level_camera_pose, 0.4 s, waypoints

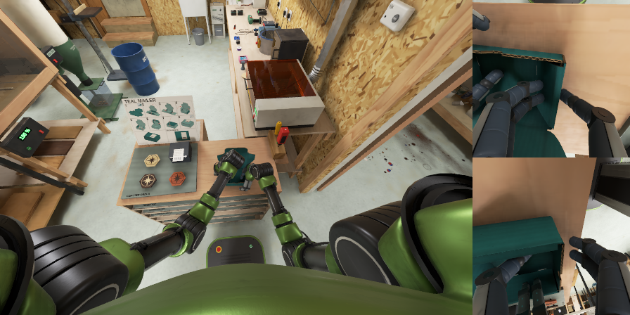R 36 855 359, -36 92 -16, 6 -15 -99, 56, tips 0 -38 146, 12 36 147, -12 36 147. L -66 842 402, 6 99 14, -100 7 -3, 21, tips 0 19 144, 12 -21 145, -12 -18 146. Base. Camera 1761, 0 85 53, 100 0 0
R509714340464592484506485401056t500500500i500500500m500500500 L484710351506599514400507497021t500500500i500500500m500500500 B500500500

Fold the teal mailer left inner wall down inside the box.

R509717340465592481506482402075t500482500 L484712351498599514400499497024t500504501i500499502m500499501
